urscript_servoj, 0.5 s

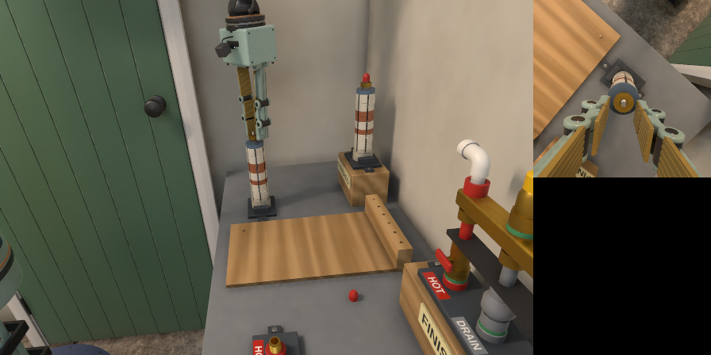R joints -21 42 108 0 30 168, 725 261 243, 0 0 -100, -54 84 0, 36. Torso joints 220. Base. Camera 737 -580 534, 0 89 -46, 100 -5 -9
servoj([-0.3589, 0.7264, 1.8840, 0.0004, 0.5306, 2.9252])
rq_move(203)
set_torso([0.220])
set_base([0.000, 0.000, 0.0000])

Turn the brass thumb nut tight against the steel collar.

servoj([-0.3647, 0.7243, 1.8894, 0.0009, 0.5271, 2.4979])
rq_move(202)
set_base([0.000, 0.000, 0.0003])
